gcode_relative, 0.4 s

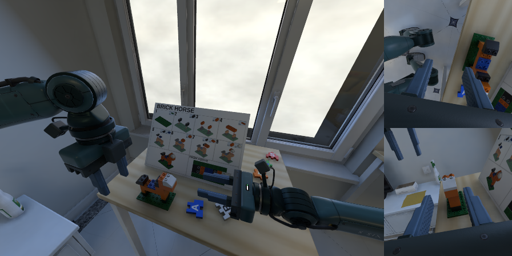R 360 -21 141, 29 95 -8, 96 -29 -1, 46. L 323 199 193, -2 1 -100, 96 -29 -2, 46. Base. Camera 120 4 448, 88 4 -48, 4 -100 0

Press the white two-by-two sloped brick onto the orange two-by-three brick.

M2
